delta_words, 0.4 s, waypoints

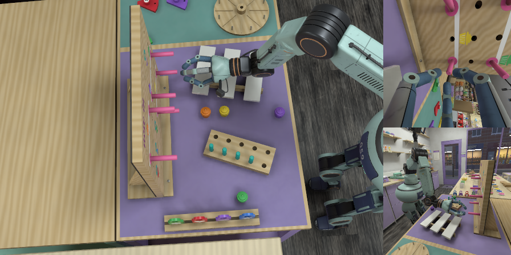R -92 1247 658, -98 19 0, -16 -83 54, 26, tips 0 -21 147, 18 11 147, -18 11 147. Base. Camera 1368, -6 94 35, 100 6 0

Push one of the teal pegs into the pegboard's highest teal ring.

R right 34 up 9 near 59 tipnear 3 cw 7 tipright 23 close 1t500500500i500500500m500500500 B500500500
